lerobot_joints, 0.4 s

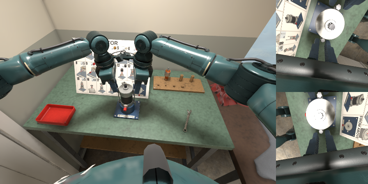R joints 81 4 -81 66 84 -87 -38, 509 56 1006, -4 15 -99, 98 18 -1, 19. L joints 77 38 -78 91 84 -87 -28, 506 153 1004, 2 -15 -99, -98 -18 0, 15. Torso joints 469. Base. Head 6 46. Camera 110 9 1398, 69 7 -72, 11 -99 0
{"right_j1.pos": 80.7, "right_j2.pos": 3.7, "right_j3.pos": -81.3, "right_j4.pos": 66.4, "right_j5.pos": 84.3, "right_j6.pos": -87.0, "right_j7.pos": -38.5, "right_grip.pos": 17, "left_j1.pos": 77.1, "left_j2.pos": 38.2, "left_j3.pos": -77.8, "left_j4.pos": 91.3, "left_j5.pos": 84.1, "left_j6.pos": -86.8, "left_j7.pos": -28.1, "left_grip.pos": 14, "t1.pos": 468.7, "forward.pos": 0.0, "left.pos": 0.0, "turn_left.pos": 0.0, "pan.pos": 6.1, "tilt.pos": 45.8}

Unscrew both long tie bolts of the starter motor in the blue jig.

{"right_j1.pos": 80.7, "right_j2.pos": 5.6, "right_j3.pos": -82.5, "right_j4.pos": 73.9, "right_j5.pos": 79.0, "right_j6.pos": -85.0, "right_j7.pos": 2.6, "right_grip.pos": 8, "left_j1.pos": 78.0, "left_j2.pos": 34.7, "left_j3.pos": -77.9, "left_j4.pos": 83.9, "left_j5.pos": 88.0, "left_j6.pos": -90.6, "left_j7.pos": -67.3, "left_grip.pos": 8, "t1.pos": 468.7, "forward.pos": 0.0, "left.pos": 0.0, "turn_left.pos": 0.0, "pan.pos": 6.0, "tilt.pos": 45.6}
